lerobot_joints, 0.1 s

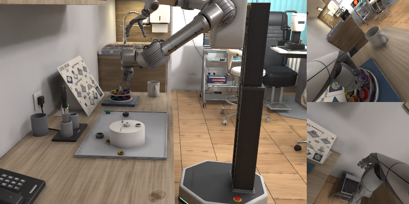R joints 71 77 -60 106 -113 69 -126, 633 -297 379, 0 0 -100, 100 -8 0, 104, tips 9 -10 133, 25 112 135, 7 113 135, -11 113 131. L joints 48 36 -68 99 59 -47 -16, 608 26 97, 15 4 -99, -15 99 1, 7, tips 16 -33 134, 17 -65 135, 7 -48 68, -11 -46 60. Torso joints 808. Base. Camera 118 1794 574, 18 -94 -30, -98 -19 1
{"right_j1.pos": 70.6, "right_j2.pos": 76.7, "right_j3.pos": -60.5, "right_j4.pos": 105.7, "right_j5.pos": -113.2, "right_j6.pos": 69.2, "right_j7.pos": -125.5, "right_grip.pos": 100, "right_thumb_x.pos": 8.8, "right_thumb_y.pos": -10.0, "right_thumb_z.pos": 133.1, "right_index_x.pos": 24.9, "right_index_y.pos": 112.2, "right_index_z.pos": 134.9, "right_middle_x.pos": 6.5, "right_middle_y.pos": 112.7, "right_middle_z.pos": 135.3, "right_ring_x.pos": -11.4, "right_ring_y.pos": 113.1, "right_ring_z.pos": 131.3, "left_j1.pos": 48.1, "left_j2.pos": 36.3, "left_j3.pos": -67.5, "left_j4.pos": 99.5, "left_j5.pos": 58.6, "left_j6.pos": -47.5, "left_j7.pos": -15.8, "left_grip.pos": 7, "left_thumb_x.pos": 15.7, "left_thumb_y.pos": -33.3, "left_thumb_z.pos": 133.9, "left_index_x.pos": 16.7, "left_index_y.pos": -65.4, "left_index_z.pos": 135.4, "left_middle_x.pos": 6.9, "left_middle_y.pos": -48.3, "left_middle_z.pos": 68.2, "left_ring_x.pos": -10.8, "left_ring_y.pos": -46.4, "left_ring_z.pos": 60.0, "t1.pos": 808.1, "forward.pos": 0.0, "left.pos": 0.0, "turn_left.pos": 0.0}

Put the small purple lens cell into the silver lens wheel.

{"right_j1.pos": 70.6, "right_j2.pos": 76.7, "right_j3.pos": -60.5, "right_j4.pos": 105.7, "right_j5.pos": -113.2, "right_j6.pos": 69.2, "right_j7.pos": -125.5, "right_grip.pos": 100, "right_thumb_x.pos": 8.8, "right_thumb_y.pos": -9.9, "right_thumb_z.pos": 133.1, "right_index_x.pos": 24.9, "right_index_y.pos": 112.2, "right_index_z.pos": 134.9, "right_middle_x.pos": 6.5, "right_middle_y.pos": 112.7, "right_middle_z.pos": 135.4, "right_ring_x.pos": -11.4, "right_ring_y.pos": 113.1, "right_ring_z.pos": 131.4, "left_j1.pos": 47.1, "left_j2.pos": 35.9, "left_j3.pos": -67.5, "left_j4.pos": 98.6, "left_j5.pos": 58.2, "left_j6.pos": -45.8, "left_j7.pos": -16.8, "left_grip.pos": 0, "left_thumb_x.pos": 15.8, "left_thumb_y.pos": -43.2, "left_thumb_z.pos": 131.6, "left_index_x.pos": 18.0, "left_index_y.pos": -55.0, "left_index_z.pos": 132.3, "left_middle_x.pos": 6.8, "left_middle_y.pos": -47.7, "left_middle_z.pos": 68.6, "left_ring_x.pos": -10.7, "left_ring_y.pos": -45.5, "left_ring_z.pos": 60.6, "t1.pos": 808.1, "forward.pos": 0.0, "left.pos": 0.0, "turn_left.pos": 0.0}
